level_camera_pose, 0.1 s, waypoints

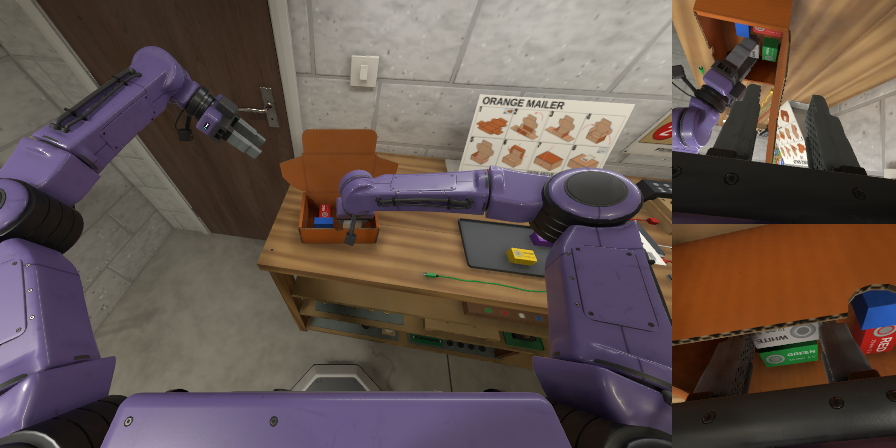R 49 524 428, 0 91 40, -100 0 0, 55. L -200 324 500, 67 74 0, 0 0 100, 40. Base. Head 0 52. Camera 558, 0 79 61, 100 0 0
R512631357500591540400500500055 L450581375567574500500500600040 B500500500 E500500

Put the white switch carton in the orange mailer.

R512630357500592540400500500068 L450582375 E505495
